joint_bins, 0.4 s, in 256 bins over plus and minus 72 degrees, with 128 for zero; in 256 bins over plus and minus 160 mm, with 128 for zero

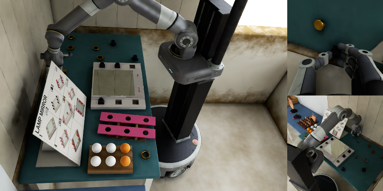R joints 27 55 11 76 -25 44 -114, 741 -238 894, 20 -6 -98, -1 100 -6, 21, tips 0 -20 175, 30 16 176, 0 24 179, -30 18 176. Torso joints 812. Base. Camera 795 906 1923, -35 -59 -73, -91 41 11

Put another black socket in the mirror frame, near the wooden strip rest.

129 109 128 163 131 109 139 11 128 123 130 128 130 128 128 130 128 128 129 129 128 128 128 128
